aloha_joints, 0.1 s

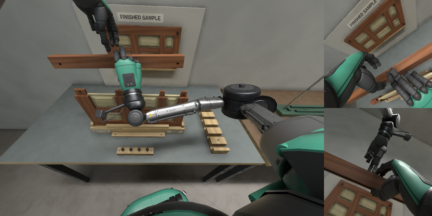R joints 76 31 -94 114 -57 -90 96, 542 -16 1153, 100 -3 -4, 4 0 100, 34, tips 14 20 124, 23 69 125, 5 69 125, -10 43 56, -22 41 51. L joints 96 15 -52 79 59 -100 35, 561 9 1203, -6 0 -100, -95 30 6, 46, tips 15 -17 125, 24 -78 125, 6 -78 126, -10 -40 66, -22 -39 60. Torso joints 269. Base. Head -18 41. Camera 123 -26 1324, 65 -23 -72, -31 -95 3
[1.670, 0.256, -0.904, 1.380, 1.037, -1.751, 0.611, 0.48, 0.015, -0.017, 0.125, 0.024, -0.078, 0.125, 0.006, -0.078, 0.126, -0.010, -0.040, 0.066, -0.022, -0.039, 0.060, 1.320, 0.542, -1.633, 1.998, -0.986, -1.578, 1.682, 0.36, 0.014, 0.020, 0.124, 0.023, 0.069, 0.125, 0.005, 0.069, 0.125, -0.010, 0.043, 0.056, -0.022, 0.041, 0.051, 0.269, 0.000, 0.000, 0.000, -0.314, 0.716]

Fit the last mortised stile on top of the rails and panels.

[1.620, 0.294, -0.928, 1.446, 1.038, -1.722, 0.646, 0.48, 0.015, -0.017, 0.125, 0.024, -0.077, 0.126, 0.006, -0.078, 0.126, -0.010, -0.040, 0.066, -0.021, -0.039, 0.060, 1.320, 0.542, -1.632, 1.999, -0.987, -1.578, 1.682, 0.21, 0.017, 0.054, 0.113, 0.022, 0.052, 0.120, 0.005, 0.051, 0.118, -0.011, 0.043, 0.056, -0.021, 0.041, 0.051, 0.270, 0.000, 0.000, 0.000, -0.314, 0.716]
